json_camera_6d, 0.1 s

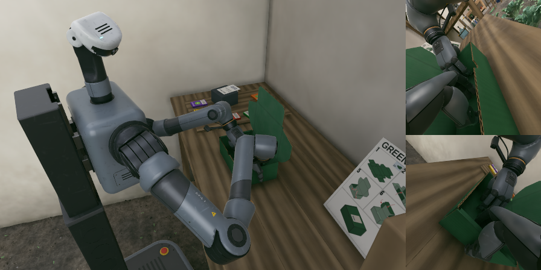R 215 158 1089, 27 83 49, -25 -43 87, 29, tips 16 24 124, 26 70 125, 6 70 124, -14 66 121. L 165 96 1195, 25 76 59, -51 -42 75, 38, tips 17 -20 123, 26 -75 125, 6 -74 124, -15 -75 121. Base. Camera 1613, -6 -82 -57
{"right": {"position": [0.215, 0.158, 1.089], "rotation": [-0.930, 0.357, -0.089, -0.249, -0.432, 0.867], "gripper": 0.029, "thumb": [0.016, 0.024, 0.124], "index": [0.026, 0.070, 0.125], "middle": [0.006, 0.070, 0.124], "ring": [-0.014, 0.066, 0.121]}, "left": {"position": [0.165, 0.096, 1.195], "rotation": [-0.823, 0.493, -0.284, -0.509, -0.417, 0.753], "gripper": 0.038, "thumb": [0.017, -0.020, 0.123], "index": [0.026, -0.075, 0.125], "middle": [0.006, -0.074, 0.124], "ring": [-0.015, -0.075, 0.121]}, "base": [0.000, 0.000, 0.000]}

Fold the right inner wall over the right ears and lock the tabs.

{"right": {"position": [0.215, 0.160, 1.091], "rotation": [-0.930, 0.356, -0.091, -0.249, -0.430, 0.868], "gripper": 0.012, "thumb": [0.019, 0.040, 0.120], "index": [0.025, 0.063, 0.123], "middle": [0.006, 0.066, 0.123], "ring": [-0.014, 0.065, 0.121]}, "left": {"position": [0.166, 0.101, 1.201], "rotation": [-0.824, 0.489, -0.285, -0.507, -0.412, 0.757], "gripper": 0.041, "thumb": [0.017, -0.016, 0.124], "index": [0.026, -0.075, 0.125], "middle": [0.006, -0.074, 0.124], "ring": [-0.015, -0.075, 0.121]}, "base": [0.000, 0.000, 0.000]}
